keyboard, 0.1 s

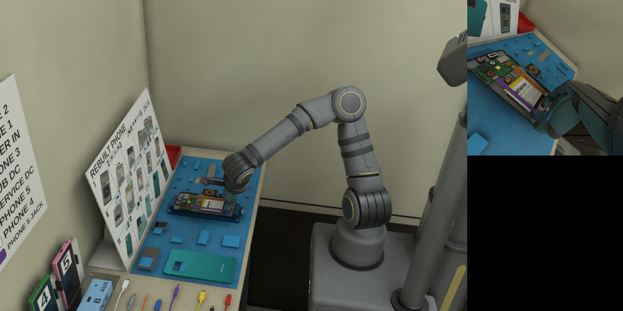R 6 890 1028, -14 98 -13, 16 15 98, 7, tips 15 26 91, 14 55 95, 5 37 63. Base. Camera 928, 2 57 82, 100 -3 0

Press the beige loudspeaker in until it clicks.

> index 1 -1 -2
